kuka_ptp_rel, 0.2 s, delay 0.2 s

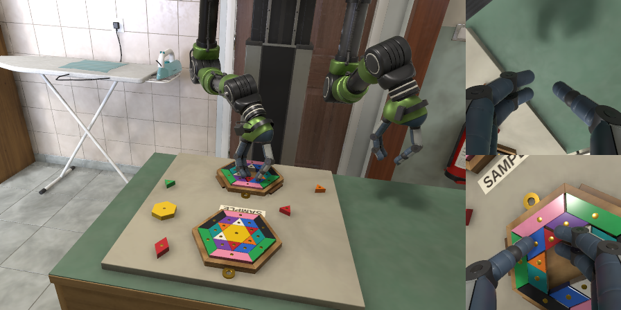R joints -30 -18 117 15 -47 138, 428 -29 883, 38 0 -93, -47 -86 -19, 23, tips 0 -20 145, 12 21 146, -12 20 147. L joints 5 -7 130 -29 -94 -140, 422 303 978, 0 0 -100, 58 81 -1, 21, tips 0 20 145, 12 -19 147, -12 -18 147. Torso joints 684. Base. Camera 1164 6 1307, -89 -11 -45, -15 99 5

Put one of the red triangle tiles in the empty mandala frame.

R: PTP_REL {A1 0.12, A2 -0.05, A3 1.40, A4 -0.19, A5 -1.32, A6 0.30}
R: GRIP(22.7)
R: SET_index({index_x 0.0, index_y -1.1, index_z 0.4})
L: GRIP(21.0)
